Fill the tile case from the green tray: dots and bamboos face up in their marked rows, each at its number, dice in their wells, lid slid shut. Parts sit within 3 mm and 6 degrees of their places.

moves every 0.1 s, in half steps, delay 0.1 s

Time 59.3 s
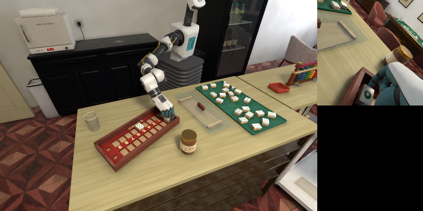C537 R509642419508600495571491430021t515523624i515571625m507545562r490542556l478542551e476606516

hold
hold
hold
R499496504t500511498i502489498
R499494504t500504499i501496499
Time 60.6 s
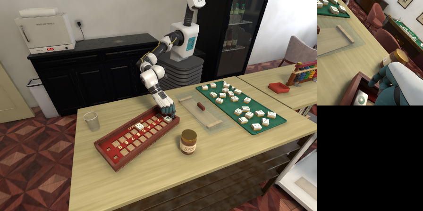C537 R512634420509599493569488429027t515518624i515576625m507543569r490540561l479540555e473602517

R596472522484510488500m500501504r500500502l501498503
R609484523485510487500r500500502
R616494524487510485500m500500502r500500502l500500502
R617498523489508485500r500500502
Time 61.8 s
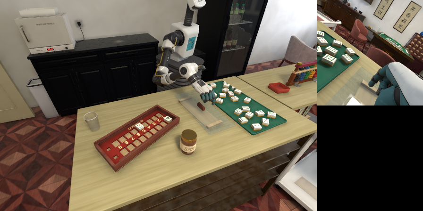C537 R572630442530594483549470418028t515517624i515576625m507543574r490540566l478539560e503637522

R550498605524508495500
R549498604528508496500
R550498605531510496500
R547502603534510498500
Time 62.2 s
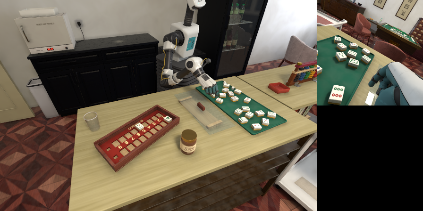C537 R581630463532595497542483411028t515517624i515576625m507543574r490540566l478539560e517645529

R544514594534508498500
R538526580530506500500
R527536554523506502500
R513538531516504501500
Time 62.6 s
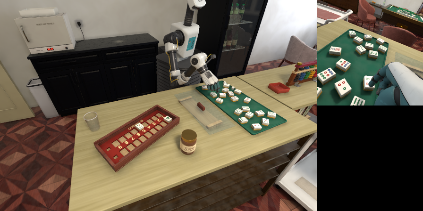C537 R588634479534593513538499407028t515517624i515576625m507543574r490540566l478539560e531650536

R505526513
hold
hold
hold
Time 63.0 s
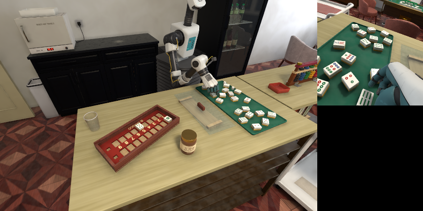C537 R589639481534593517536504407028t515517624i515576625m507543574r490540566l478539560e534652541

R500508503t500498500i500502500
R499520501500498500500
R499524501
R500518503
R500508503
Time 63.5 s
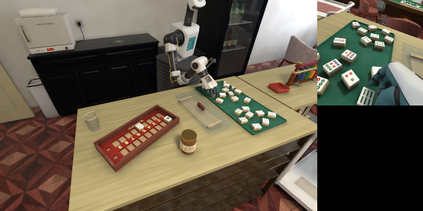C537 R589642481533593518537504407030t515516624i515578625m506543574r490540566l478539560e532653542

hold
hold
R501498501
hold
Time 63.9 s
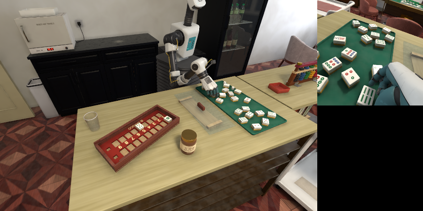C537 R589644481534593518537504407030t515515624i515578625m506543574r490540566l478539560e531654543

hold
Rt500506500i500495500
R500498503
R500496503i500495500
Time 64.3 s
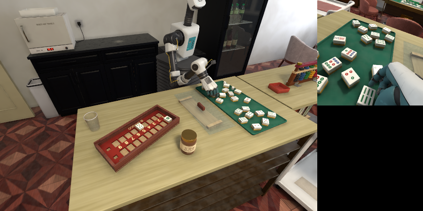C537 R589644481534593518537504407026t515518624i515575625m507543574r490540566l478539560e531654543

Rt500504500i500495500
R500492503t500504500
R500486503t500503499l501500499
R500468503t501508498i502492498m500500497r500500497l501500498
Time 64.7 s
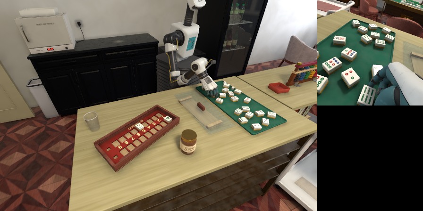C537 R589643481534593518537504407022t515521625i515572626m507543574r490540566l479539560e532654543

R497448497496500499500t501513497i502486497l501500497
R485436475487498499500t501513497m500500497r500500497
R469438450479494497500t501514497i501486497m500500497r500500497l500500497
R453454424474492496500m500500497r500500497
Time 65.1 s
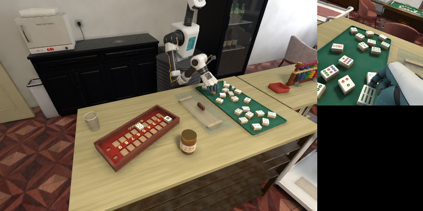C537 R587634477534593513538499407020t515522624i515571625m507543571r490540563l479539557e532651538

R444474411476494494500m500500497r500500497l500500498
R440490402477494495500m500500497r500500497l500501498
R442494401480494495500
R440496399483494498500m500500497r500501497l500501498
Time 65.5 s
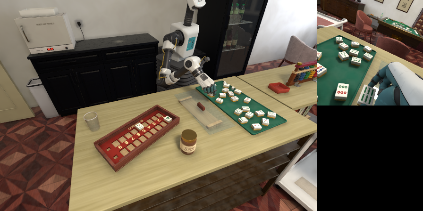C537 R575630456536593499543482411020t515522624i515571625m507543566r490540559l479540554e501638524

R436496401487494499500
R426498406492494500500
R414498416494494500500m500501498r499501499l500501499
R401496437500494503500
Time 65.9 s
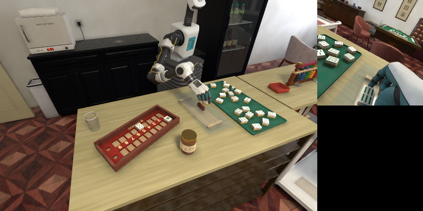C537 R563630439537593495546477414020t515522624i515571625m507543564r490541557l478541552e490628520

R392496455506494503500
R386496474512494505500r500502499l500500499
R383496486514494505500
R382494493519494506500
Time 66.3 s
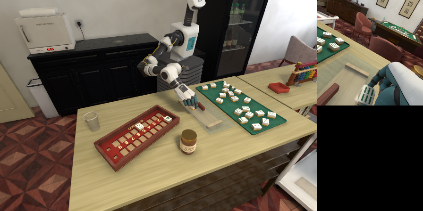C537 R541630430534594501551483416021t515522624i515571625m507544563r490543556l478542551e475610519

R379494493523494507500
R384494494526494507500
R388496495526494507500
R404496499523494505500
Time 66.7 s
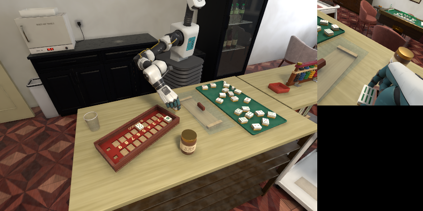C537 R517630428530594517554498416021t515522624i515571625m507544563r490543556l478542551e469598518

R424498501517494505500
R458498505510496504500
hold
hold
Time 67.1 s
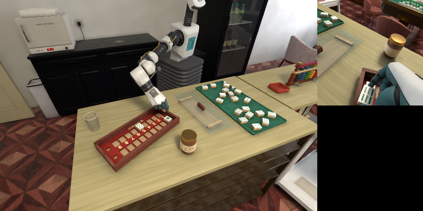C537 R504630428527592527557507418021t515522624i515571625m507544563r490543556l478542551e477600513

hold
hold
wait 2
R502496507
hold
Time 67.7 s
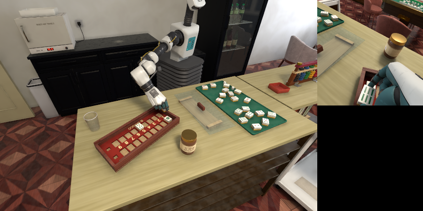C537 R504630428527592527557508418021t515522624i515571625m507544563r490543556l478542551e477600513

hold
hold
B500499500
B499497501
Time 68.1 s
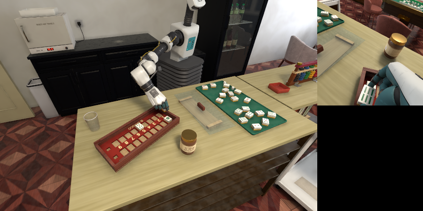C537 R504630428527592527557508418021t515522624i515571625m507544563r490543556l478542551e477600513

B496493503
B494488505
B491482506
B489478508
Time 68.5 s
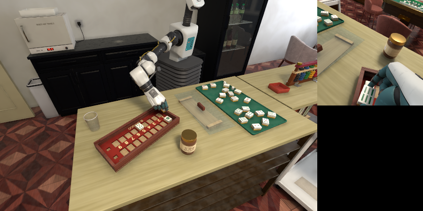C537 R502630427526593528558508419021t515522624i515571625m507544563r490543556l478542551e473600511

B487473510
B486470512
B483466513
B482463514
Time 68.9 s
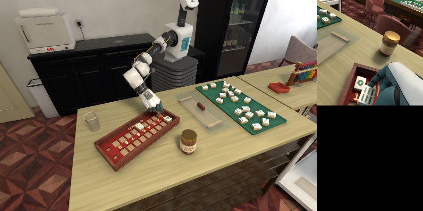C537 R495630422525592528560508421021t515522624i515571625m507544563r490543556l478542551e464600505

B481460515
B480458515
B479458516
B479457516
